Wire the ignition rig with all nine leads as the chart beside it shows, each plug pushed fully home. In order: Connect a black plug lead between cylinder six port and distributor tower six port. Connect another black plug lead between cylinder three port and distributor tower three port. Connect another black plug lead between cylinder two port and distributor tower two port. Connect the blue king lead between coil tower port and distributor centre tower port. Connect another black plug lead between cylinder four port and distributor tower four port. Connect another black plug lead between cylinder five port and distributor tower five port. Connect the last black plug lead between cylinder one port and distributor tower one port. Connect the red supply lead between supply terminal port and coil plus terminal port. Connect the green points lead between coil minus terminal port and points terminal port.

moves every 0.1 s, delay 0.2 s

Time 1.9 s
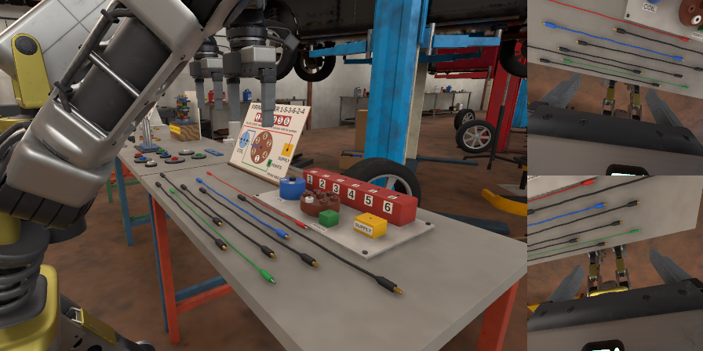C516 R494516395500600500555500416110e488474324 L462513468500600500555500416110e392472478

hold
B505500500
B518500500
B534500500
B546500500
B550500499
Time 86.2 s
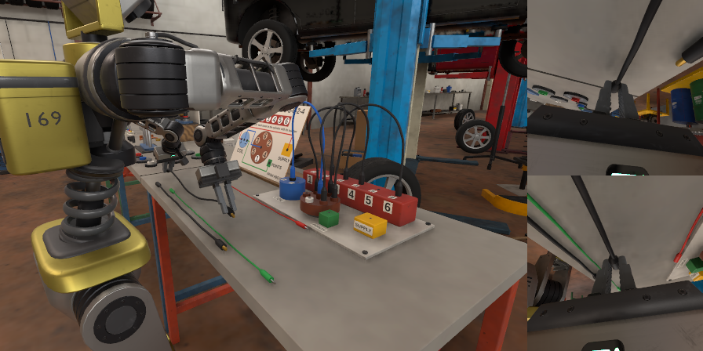C516 R477578434528587459588494548014e514498412 L401579546466579552419504441014e359499508

R554489494520510503500e536484433 L551495470489492483500e519496507
R555488494520511502500e527486432 L553493468489493483500
R554488494519511501500 L555491466490494483500
R552488496518510501500 L555491464490495483500
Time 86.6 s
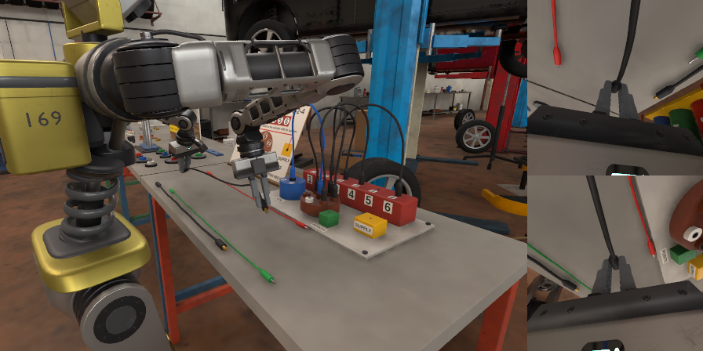C516 R499573431519597486594486530014e533490385 L422576534480592533429510430014e367498511

R549488498518509500500 L555491462490495484500
R546488500517509500500 L555490462491495485500e528501505
R542489503516509500500 L555490461492495486500e529499505
R539490505516508500500 L554491460491496486500
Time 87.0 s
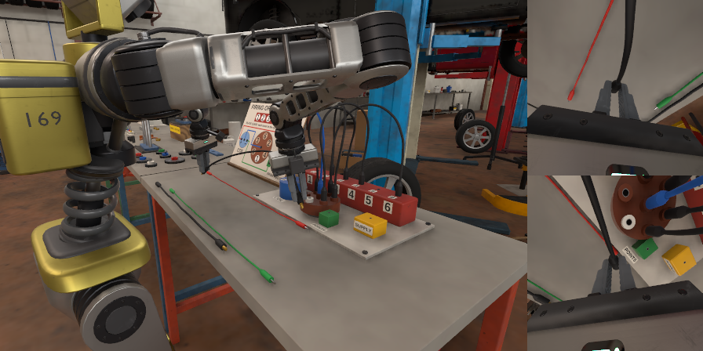C516 R525567429517597514598481508014e538488357 L448572516504599516440515421014e377499513

R537491507516507500500 L554492460491496487500
R535491509515508500500e497502482 L554492460491495487500
R534492511515508501500 L554492460491495487500
R533491512516508501500 L553491460491496487500e537507495
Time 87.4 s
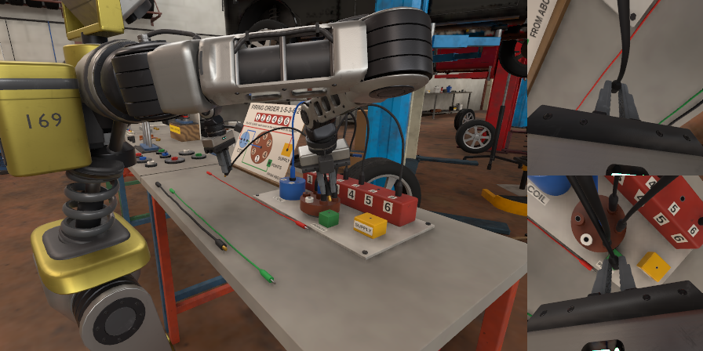C516 R542562430520592535598481491014e537491343 L471568498522597503449515415014e391500514

R533491513516508501500 L554490460491496487500e537507493
R533491514515508501500 L553491460491495486500e536509491
R533491516515509501500 L553491460490495486500
R533491517515509500500 L553490461490495486500
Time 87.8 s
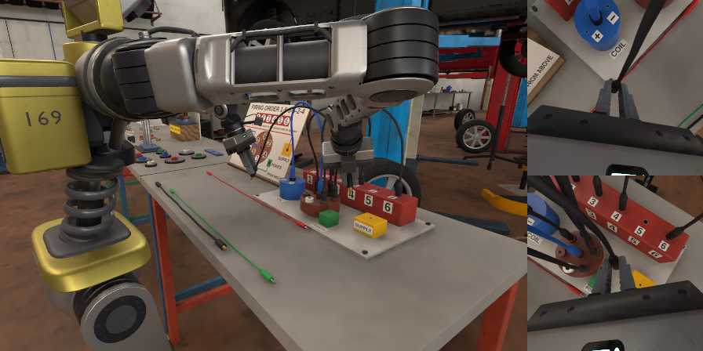C516 R557558435525582552596486475014e536492338 L494564480540591492458511410014e407503512

R533493518515508500500 L552491463490495486500
R531495518514508501500 L548493466491495486500
R524499516510507501500 L538498474493496489500
R516502513506504500500 L527502483496498493500
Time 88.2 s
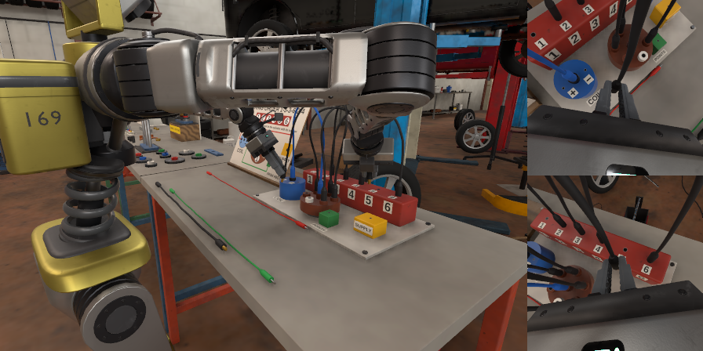C516 R572555442532569565592494461014e537496340 L517560462558580483466504406014e422510506

R509504508503502499500 L515504492498499496500
R504504505 L507504497e505500497
Le503498499
hold
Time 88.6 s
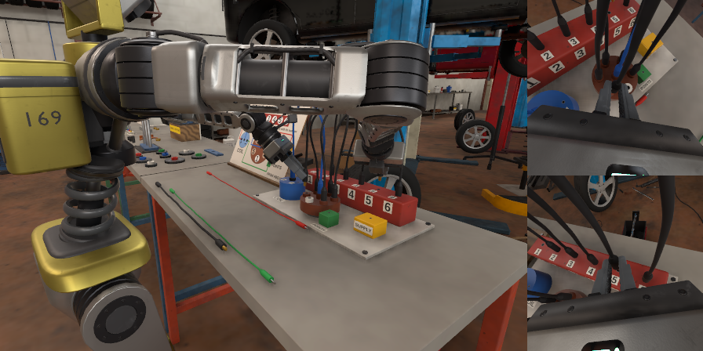C516 R579555447536562570589499455014e537499344 L529560453567571479470500405014e430515500

hold
hold
L500500500
R500504500501500501500 L501502501
R500510501 L501507502
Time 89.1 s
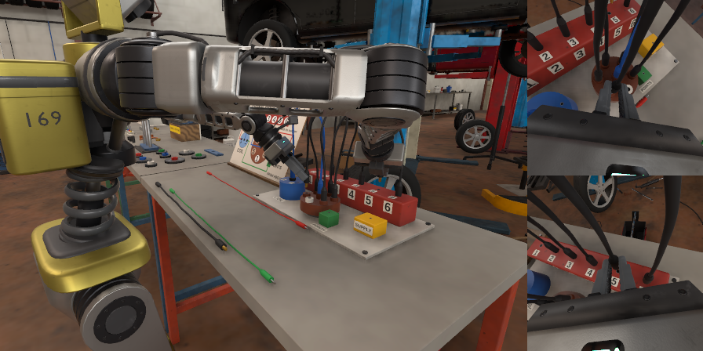C516 R580556448537561570589499454014e537499345 L530561453568571479470500404014e430515500

R500514502500500501500 L501510502
R499513502 L500511502
R499510501 L500510501
R500510499 L500510500
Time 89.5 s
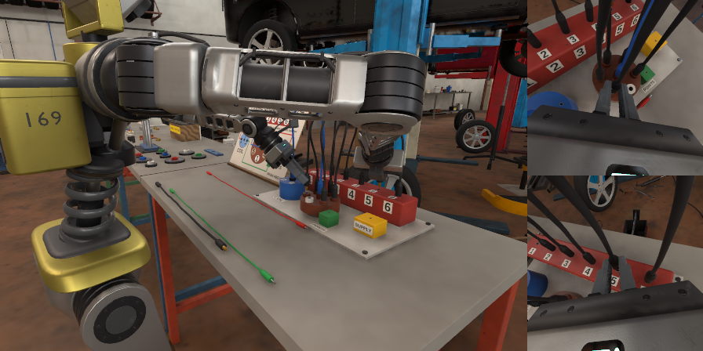C516 R580560449536561570589500454014e538501346 L530564454568571479470500404014e430516499

R500507500 L500507499
L499505501
hold
hold
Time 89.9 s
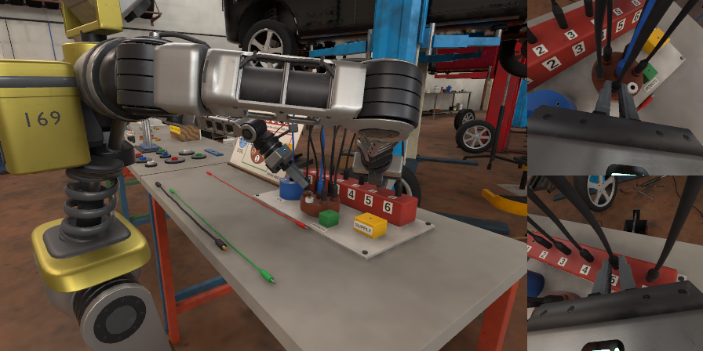C516 R580563449536561571589500454014e537503347 L530566453568570479470500404014e430518499

R500504499
R500507499 L500507501
R500512499 L500512501
R500518499499500501500 L499517501
R499521499 L499521501
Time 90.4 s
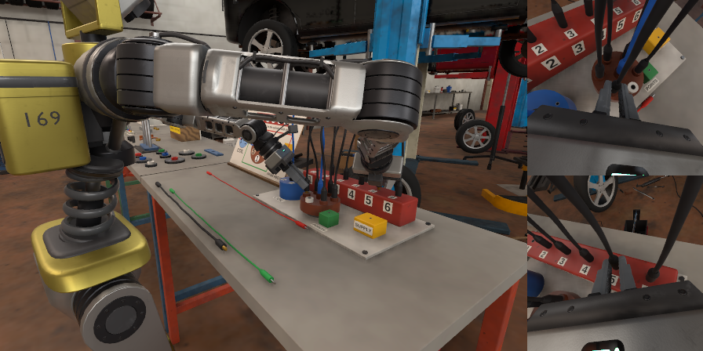C516 R580564449536561571589500454014e537504347 L530567453568570479470500405014e430519499

R499523499 L499523501
R499519499
R499515499 L499515501
R500506500 L500506501
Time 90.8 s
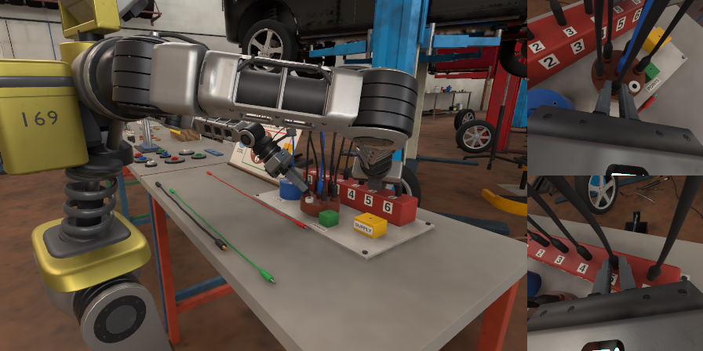C516 R580566449537559572589500454014e537506347 L530569453570568479470501405014e429521498

R500501500 L500501501
hold
hold
R500500500499500500510 L500501501501500501510
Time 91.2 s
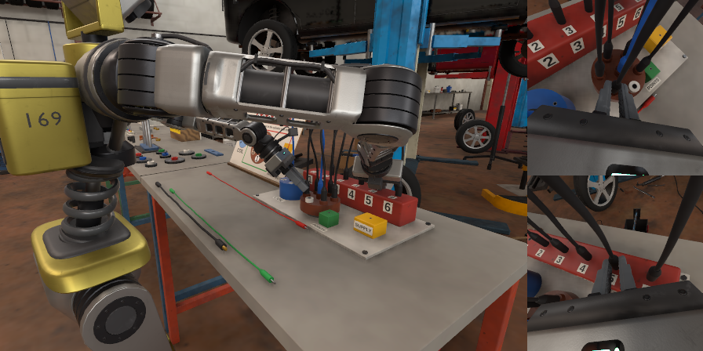C516 R580566449536561571589501454014e537505347 L531569453568570479470500405014e430520498

hold
hold
L500499499
R499500499 L499499499
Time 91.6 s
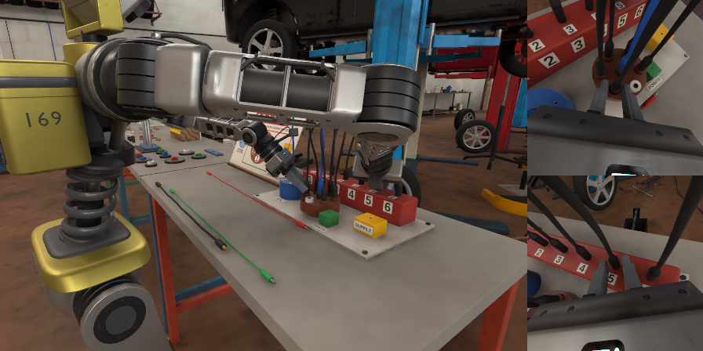C516 R580566449536562570589500454024e537505347 L530569454568571479470501405024e430520498

R498499497 L496498500
R496496492e499494490 L491496503500500501500
R487492482496498500500 L477492509502501503500
R477490474491496500500 L462489514505502506500e477481519
